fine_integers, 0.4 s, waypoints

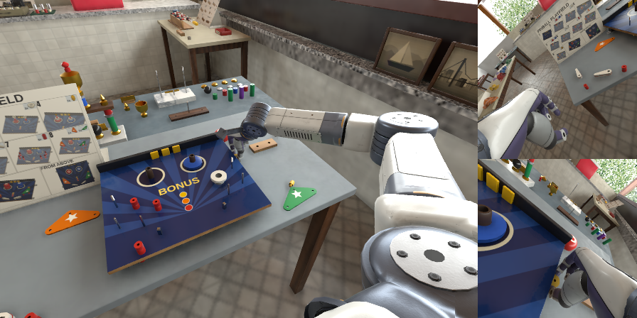R 610 -450 815, 1 0 -100, 98 -22 1, 10, tips 15 28 124, 15 63 126, 6 44 70, -10 40 62, -21 40 56. L 378 438 1007, 0 0 -100, -99 11 0, 15, tips 16 -26 124, 15 -68 126, 6 -44 74, -10 -40 66, -21 -39 60. Base. Head -39 40. Camera 115 -54 1336, 59 -49 -65, -64 -77 0
61023,-44999,81502,24479,19632,117,986,1530,2827,12415,1521,6257,12550,645,4370,6985,-963,4024,6212,-2075,3953,5639,37762,43758,100712,-20951,23385,-32,1531,1550,-2572,12448,1536,-6831,12557,646,-4375,7402,-979,-4026,6570,-2101,-3865,5992,0,0,0,-6893,7035

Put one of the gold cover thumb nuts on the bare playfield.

61026,-45002,81808,24479,19634,118,0,1705,4311,12016,1707,4948,12155,649,4375,6584,-963,4024,5912,-2064,3982,5355,37767,43756,100710,-20952,23385,-31,1536,1538,-2582,12447,1522,-6804,12555,639,-4385,7422,-987,-4040,6496,-2075,-3857,6001,-1,-3,0,-6890,7035
